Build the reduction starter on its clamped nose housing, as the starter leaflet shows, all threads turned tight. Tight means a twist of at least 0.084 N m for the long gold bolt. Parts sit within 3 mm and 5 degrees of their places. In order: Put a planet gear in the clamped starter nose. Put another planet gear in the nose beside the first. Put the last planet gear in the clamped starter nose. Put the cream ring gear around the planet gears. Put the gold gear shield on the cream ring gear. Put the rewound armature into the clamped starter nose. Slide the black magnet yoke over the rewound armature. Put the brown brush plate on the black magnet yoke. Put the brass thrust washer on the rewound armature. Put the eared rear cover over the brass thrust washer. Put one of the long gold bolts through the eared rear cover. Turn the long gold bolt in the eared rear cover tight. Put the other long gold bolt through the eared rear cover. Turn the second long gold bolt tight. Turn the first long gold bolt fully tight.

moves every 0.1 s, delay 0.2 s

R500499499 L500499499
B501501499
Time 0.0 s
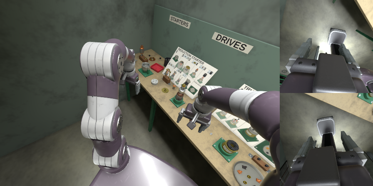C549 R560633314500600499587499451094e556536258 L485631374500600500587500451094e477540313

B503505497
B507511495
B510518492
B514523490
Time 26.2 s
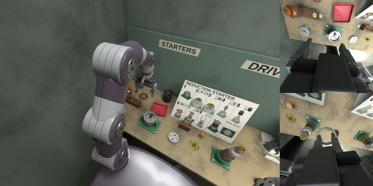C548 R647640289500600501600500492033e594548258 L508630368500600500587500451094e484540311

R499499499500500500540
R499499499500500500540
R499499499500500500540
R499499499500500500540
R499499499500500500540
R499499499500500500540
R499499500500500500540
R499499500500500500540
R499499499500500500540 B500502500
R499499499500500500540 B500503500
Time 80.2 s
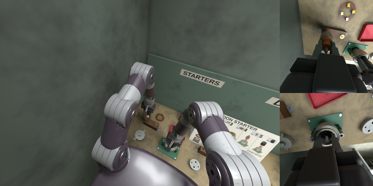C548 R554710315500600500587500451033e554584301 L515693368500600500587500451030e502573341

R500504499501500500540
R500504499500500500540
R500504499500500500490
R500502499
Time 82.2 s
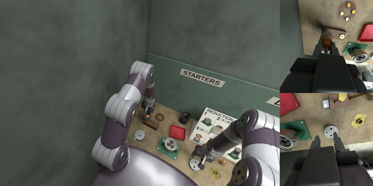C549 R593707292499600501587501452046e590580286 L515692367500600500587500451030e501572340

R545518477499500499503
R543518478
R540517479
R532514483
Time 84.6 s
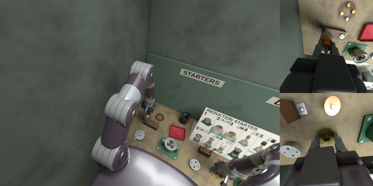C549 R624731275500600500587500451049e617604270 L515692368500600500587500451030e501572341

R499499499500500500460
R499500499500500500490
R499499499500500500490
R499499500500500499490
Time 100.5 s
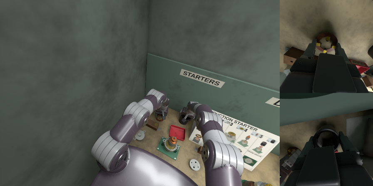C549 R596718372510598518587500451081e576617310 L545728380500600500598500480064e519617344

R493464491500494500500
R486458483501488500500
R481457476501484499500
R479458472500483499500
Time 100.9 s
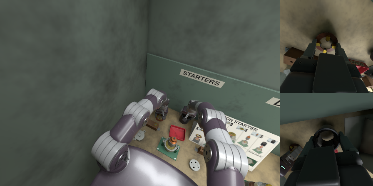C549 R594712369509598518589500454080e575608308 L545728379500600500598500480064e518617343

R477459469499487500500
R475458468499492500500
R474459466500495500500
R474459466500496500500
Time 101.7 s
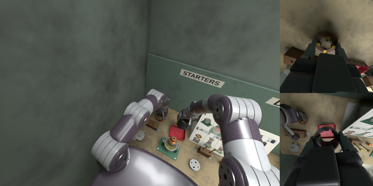C549 R576681345504598521598500480080e566568292 L545728380500600500598500480064e518617344

R474460466499493500500
R473462465500492500500
R471470462500491500500
R471479462500490500500
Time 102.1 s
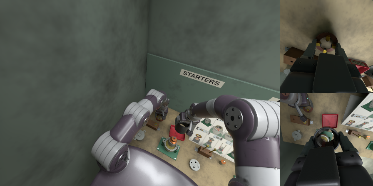C549 R566666332503598521599500488080e559553278 L545728380500600500598500480064e519618344

R477495469500492500500
R484509478500494500500
R491520488
R496523495
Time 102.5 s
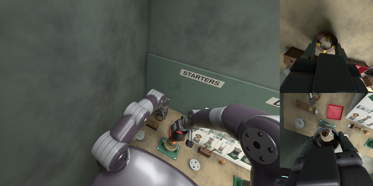C549 R556658318500598521600500501080e555546265 L545728380500600500598500480064e519618344

R499523498
R499521499
R499515498
R499508498
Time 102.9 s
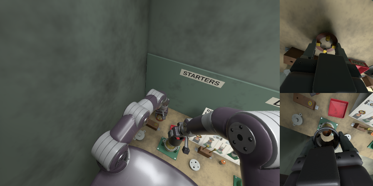C549 R553669315499598521600500503080e554551270 L545728380500600500598500480064e519618344

R499502498
hold
hold
hold
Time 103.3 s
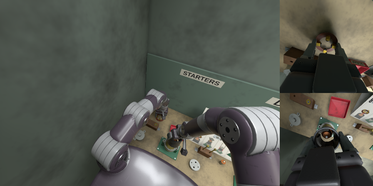C549 R553675315499598521600500503080e554554275 L545728380500600500598500480064e519618344

hold
hold
R499496499
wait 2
R499496499
hold
R499497499500499500500
R499499499502496500500
R499502500504493501500
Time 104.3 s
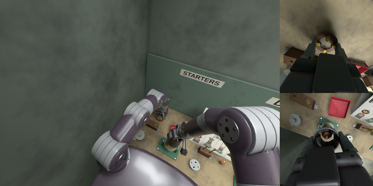C549 R553675315499598521600500504080e554554275 L545728380500600500598500480064e519618344

R499507499
R500511498
R501515498
R500516500
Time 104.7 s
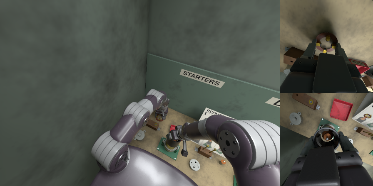C549 R553678316497597524599501510080e554559270 L545728380500600500598500480064e519618344

R499517499
R499517498
R500515497
R500511498
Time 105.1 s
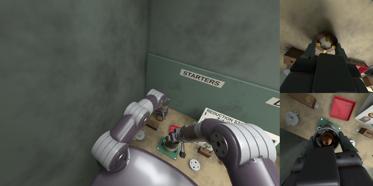C549 R553687316497597524599501510080e554567271 L545728380500600500598500480064e519618344

R500509499
R500507499
hold
R499499498
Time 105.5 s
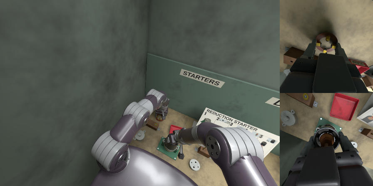C549 R553693316497597524599501510080e554573272 L545728380500600500598500480064e519618344

hold
hold
R499500498500499500514
hold
hold
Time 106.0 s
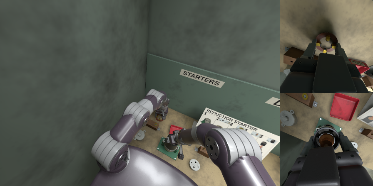C549 R553694316497597525600500510080e554575272 L545728380500600500598500480064e519618344

R500497499 L499497499
R500489499 L500487497
R500479499 L501474494
R501471498 L502464483500502500500
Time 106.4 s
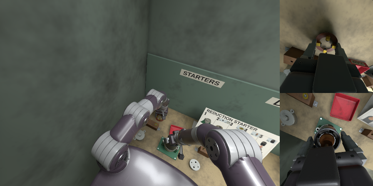C549 R553694316497597525599500511094e554575272 L545728380500600500598500480064e519618344

R505468497500500500488 L503459472500504500500
R514466497499498498500 L505457463500506501500
R525467495498496495479 L506456460499506501500
R537476494496493493500 L506457459499506500500
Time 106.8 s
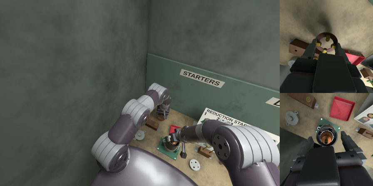C549 R554683315497597525599500511084e555565269 L546716374501600501597500478064e520602341

R546489493493491493482 L506458459499506500500
R550504492491491495500 L505458458499506501500
R550515492491491496485 L506458458499506501500
R549521492492491497500 L506458458499506500500
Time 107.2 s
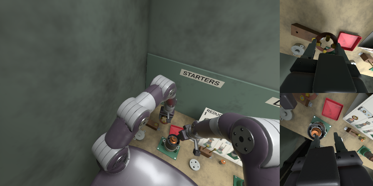C549 R567673314502598520598494520044e560556270 L548699358501600501595500470064e522582331

R548522492492491499497 L506458458499506500500
R547522491492491500500 L505458458499506500500
R545522492493491500500 L505461458499506501500
R540520493495491500500 L505469457499506501500
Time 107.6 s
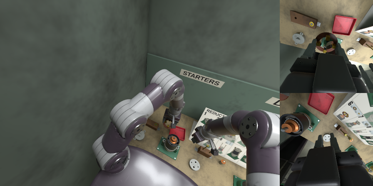C549 R587681311502600508594496533026e572562276 L551682341501600501592500462064e520566318

R534517494497493500500 L505479458499506501500
R528514495499494500500 L505490463499506500500
R522511497500495499500 L503499470499505500500
R516508498500496499500 L501505482
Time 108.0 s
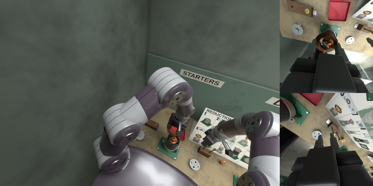C548 R603689309499600501589500545026e584571280 L553669324500600501589501454064e517555305

R510505498 L500508492
R504502499500499499500
L498502499
L498499499
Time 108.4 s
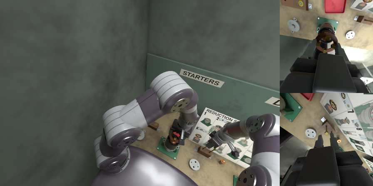C548 R611693308499600500587501550026e590575281 L554670316500600500587501450064e518555301

hold
hold
hold
hold
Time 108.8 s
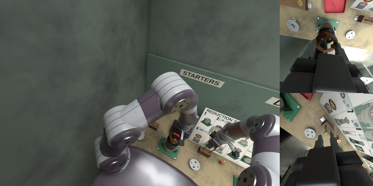C548 R611693308500600500587500550026e590575280 L554671316500600500587500450064e519556301

L498500500
hold
hold
hold
R498506501500503500500 L498507499
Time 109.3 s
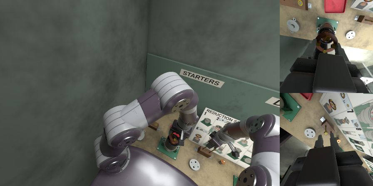C549 R611693308500600500587500550026e590575280 L554671316500600500587500450064e519556301

R497513502500505500500 L498514499500501499500
R497516501500505500500 L498516500
R498512500 L499514500
R498506499 L498512499
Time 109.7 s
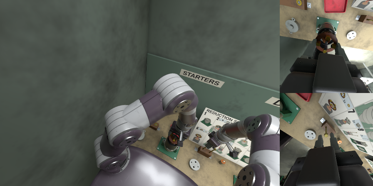C548 R611697308500600500589500546026e590577282 L554675316500600500586500449064e520558302

R499501499500501499474 L499511499
L498511499
R498499500500500500500 L499511500
L499511500
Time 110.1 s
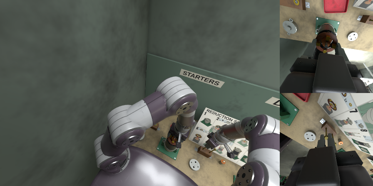C548 R611700308500600500590500544012e591580283 L554681316500600500586500449064e523561303

R499499500 L498510500
L499506499
hold
hold
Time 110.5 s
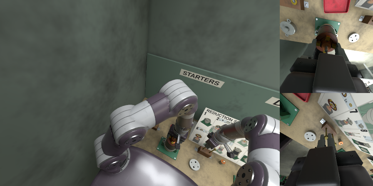C549 R610700308500600500590500544012e591580283 L553685316500600500586500449064e526565304

hold
L498500500500500500514
L498499500
hold
hold
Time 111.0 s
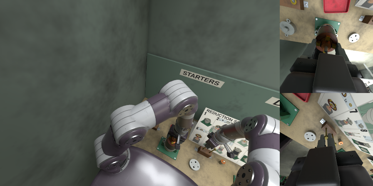C548 R611700308500600500590500544012e591580283 L554686316500600500586500449078e526565304

L499494500
L499484500
L498479507500500500491
L497480519
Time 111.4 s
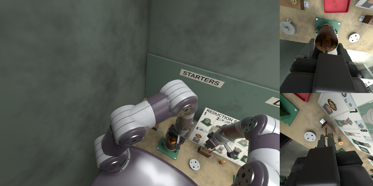C549 R611700308500600500590500544012e591580283 L553685316500600500586500449078e526565304

L494488532500499500485
L491499542
L488512543500499500492
L485524539
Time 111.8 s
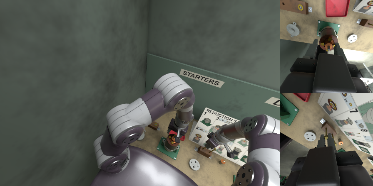C548 R611700308500600500590500544012e591580283 L553678323500600500586500450055e521560307

L484533533501500500493
L482538528
L481539526
L479539525
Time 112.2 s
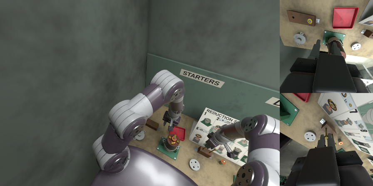C549 R611700308500600500590500544012e591580283 L548686339500600499587499450040e521568319

L478538523
L478536520
L481530517501499500500
L485522512
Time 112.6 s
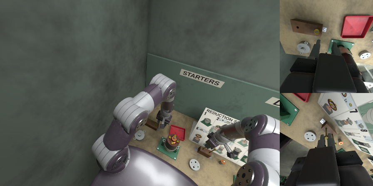C549 R610700308500600500590500544012e591580283 L540702350500600499587500450040e520581330

L490514507
hold
L498501500
hold
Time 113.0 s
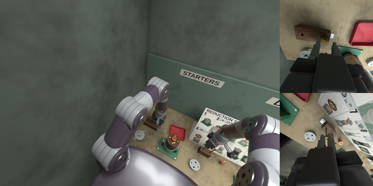C549 R611700308500600500590500544012e591580282 L534712356500600500587500451040e518590336

hold
L499501500500495500500
L499503501500489500500
L498504501500485500500
